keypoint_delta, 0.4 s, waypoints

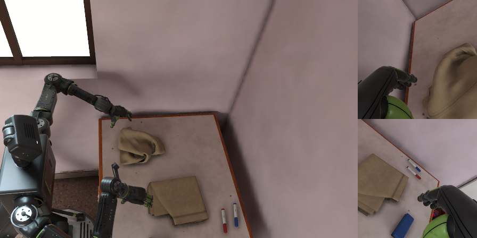R -20 1333 604, 0 100 0, 99 0 16, 96, tips 15 -12 123, 21 106 124, 4 106 125, -13 107 122, -28 104 102. L -153 1471 1146, -1 100 -1, -83 -1 -56, 96, tips 15 12 123, 21 -106 124, 4 -106 125, -13 -107 122, -28 -104 102. Base. Camera 1673, 10 77 63, 99 -13 0

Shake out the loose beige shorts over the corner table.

R499499500501501500501501500t500500500 L504546538506500492494500508t500500500 B500500500
